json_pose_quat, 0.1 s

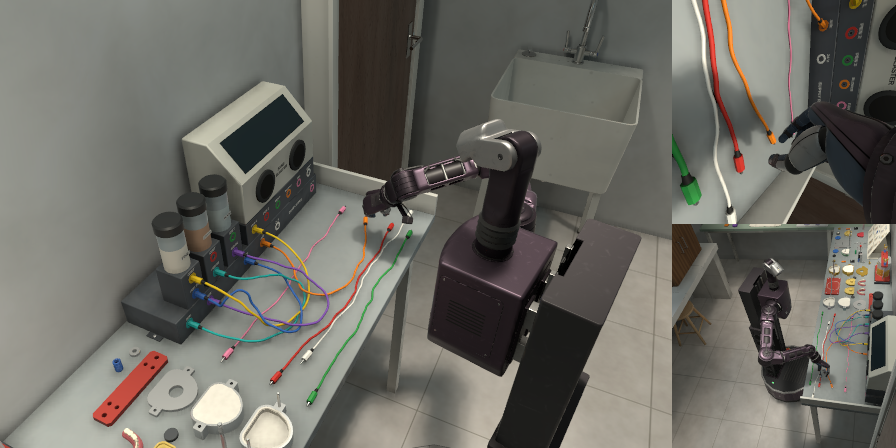R 472 -347 70, 14 -61 -78, 84 49 -22, 10, tips 12 23 105, 13 55 106, 6 36 62, -8 34 56, -18 33 49. Base. Camera -147 734 1012, 45 -64 -62, -81 -58 0
{"arm": {"position": [0.472, -0.347, 0.070], "rotation": [0.217, 0.441, 0.835, -0.249], "gripper": 0.010, "thumb": [0.012, 0.023, 0.105], "index": [0.013, 0.055, 0.106], "middle": [0.006, 0.036, 0.062], "ring": [-0.008, 0.034, 0.056], "little": [-0.018, 0.033, 0.049]}, "base": [0.000, 0.000, 0.000]}

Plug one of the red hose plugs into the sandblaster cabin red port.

{"arm": {"position": [0.460, -0.368, 0.057], "rotation": [0.237, 0.533, 0.776, -0.240], "index": [0.013, 0.056, 0.106]}}
